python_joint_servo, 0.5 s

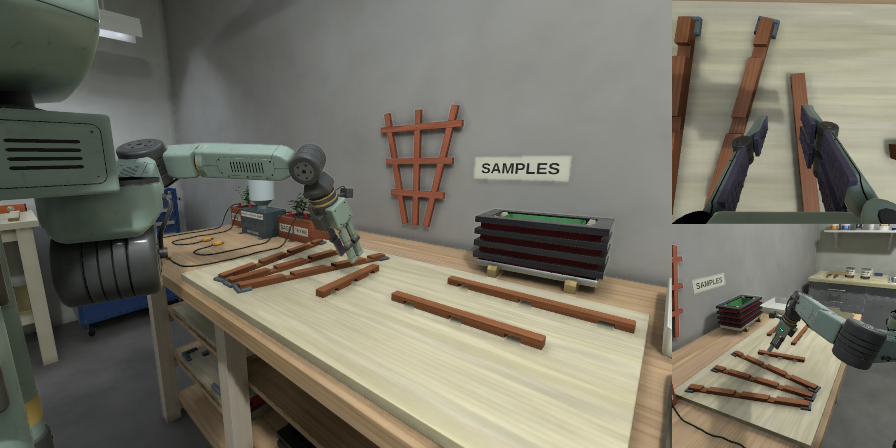R joints -72 109 80 125 93 71 -60, 718 38 87, 48 0 -88, 2 -100 0, 37. Torso joints 618. Base. Camera 144 -514 311, 68 70 -19, 71 -70 -2
arm.servo_j([-1.257, 1.901, 1.393, 2.188, 1.631, 1.243, -1.050])
arm.gripper.move(0.037)
torso.move(0.618)
base.move(0.000, 0.000, 0.000)

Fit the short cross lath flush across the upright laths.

arm.servo_j([-1.111, 1.880, 1.396, 2.112, 1.631, 1.369, -1.171])
